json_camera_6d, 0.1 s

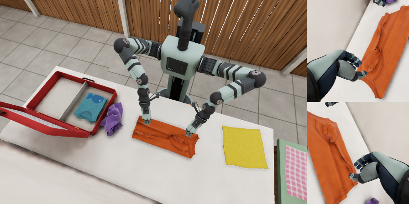R -30 111 1023, 1 49 87, 11 87 -48, 23, tips 13 22 104, 18 57 105, 4 57 105, -10 57 102. L 220 176 986, 0 49 87, 68 -64 36, 22, tips 13 -22 104, 17 -57 105, 3 -57 105, -11 -57 102. Base. Camera 1082, 0 -48 -87
{"right": {"position": [-0.030, 0.111, 1.023], "rotation": [0.993, -0.105, 0.044, 0.113, 0.868, -0.484], "gripper": 0.023, "thumb": [0.013, 0.022, 0.104], "index": [0.018, 0.057, 0.105], "middle": [0.004, 0.057, 0.105], "ring": [-0.010, 0.057, 0.102]}, "left": {"position": [0.220, 0.176, 0.986], "rotation": [-0.730, -0.598, 0.332, 0.684, -0.636, 0.357], "gripper": 0.022, "thumb": [0.013, -0.022, 0.104], "index": [0.017, -0.057, 0.105], "middle": [0.003, -0.057, 0.105], "ring": [-0.011, -0.057, 0.102]}, "base": [0.000, 0.000, 0.000]}

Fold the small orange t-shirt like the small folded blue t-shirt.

{"right": {"position": [-0.032, 0.111, 1.023], "rotation": [0.993, -0.105, 0.044, 0.113, 0.868, -0.484], "gripper": 0.023, "thumb": [0.013, 0.022, 0.104], "index": [0.018, 0.057, 0.106], "middle": [0.003, 0.057, 0.105], "ring": [-0.010, 0.057, 0.102]}, "left": {"position": [0.218, 0.175, 0.986], "rotation": [-0.730, -0.598, 0.332, 0.684, -0.636, 0.357], "gripper": 0.022, "thumb": [0.013, -0.022, 0.104], "index": [0.018, -0.057, 0.106], "middle": [0.003, -0.058, 0.106], "ring": [-0.011, -0.057, 0.102]}, "base": [-0.001, 0.009, 0.004]}
